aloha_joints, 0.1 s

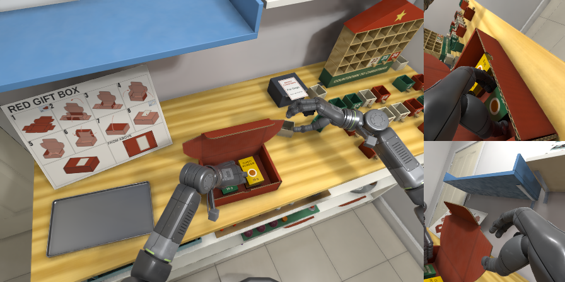R joints 34 45 -17 84 129 -49 -54, 553 -227 198, 30 79 -53, 51 34 79, 43, tips 15 17 125, 24 76 125, 6 75 125, -10 41 64, -21 40 57. L joints 55 22 -57 84 74 -63 -57, 513 0 18, 29 -7 -95, 12 99 -4, 62, tips 14 -9 124, 23 -87 125, 7 -85 125, -9 -41 65, -21 -40 58. Torso joints 316. Base. Camera 207 198 795, 51 -23 -83, -38 -93 2
[0.952, 0.381, -0.992, 1.464, 1.293, -1.108, -0.993, 0.65, 0.014, -0.009, 0.124, 0.023, -0.087, 0.125, 0.007, -0.085, 0.125, -0.009, -0.041, 0.065, -0.021, -0.040, 0.058, 0.587, 0.779, -0.298, 1.471, 2.246, -0.861, -0.942, 0.45, 0.015, 0.017, 0.125, 0.024, 0.076, 0.125, 0.006, 0.075, 0.125, -0.010, 0.041, 0.064, -0.021, 0.040, 0.057, 0.316, 0.000, 0.000, 0.000]

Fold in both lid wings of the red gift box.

[0.942, 0.377, -0.995, 1.443, 1.297, -1.102, -1.014, 0.64, 0.015, -0.009, 0.125, 0.023, -0.084, 0.125, 0.007, -0.085, 0.125, -0.010, -0.041, 0.065, -0.021, -0.040, 0.058, 0.655, 0.863, -0.373, 1.445, 2.233, -0.845, -0.800, 0.46, 0.015, 0.017, 0.125, 0.024, 0.076, 0.125, 0.006, 0.076, 0.125, -0.010, 0.041, 0.066, -0.021, 0.040, 0.059, 0.315, 0.000, 0.000, 0.000]
